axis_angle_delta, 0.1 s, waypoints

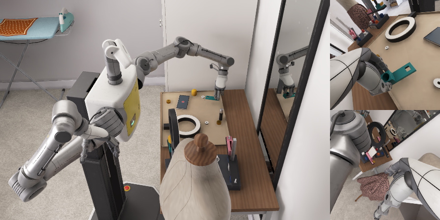R 129 -425 571, -3 -23 -97, 76 63 -17, 104, tips 9 -10 133, 25 112 135, 7 113 135, -11 113 131. L 490 616 78, 0 1 -100, 4 100 1, 24, tips 15 -29 134, 25 -69 136, 7 -69 135, -11 -44 63. Base. Camera 588 -1190 1515, -19 73 -65, 98 22 -4

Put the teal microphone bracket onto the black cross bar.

right position: 0.0 0.0 0.0; rotation: 0.41 0.71 -0.57 0.3; thumb: 0.0 0.0 0.0; index: 0.0 0.0 0.0; middle: 0.0 0.0 0.0; ring: 0.0 0.0 0.0
left position: 1.7 -1.2 2.2; rotation: -0.19 -0.01 0.98 3.4; gripper: 1.0; thumb: 0.2 -2.2 -0.7; index: -0.2 1.2 -0.4; middle: 0.0 0.9 -0.4; ring: 0.0 -0.1 -0.2
base: 0.0 0.0 0.0
